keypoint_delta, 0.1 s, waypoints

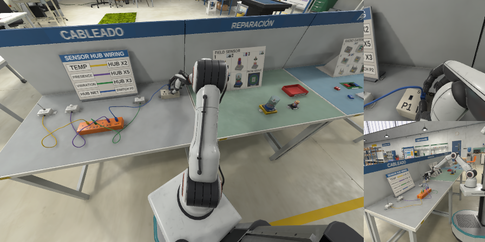R -94 614 807, -64 76 -13, -21 0 98, 4, tips 25 48 155, 30 83 156, 9 64 89, -14 61 79, -31 59 72. Base. Camera 659, 0 77 64, 100 0 0

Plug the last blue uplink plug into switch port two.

R500501499503500496501500508t500494500i498508500m500498506r500498505l501498504 B500499500
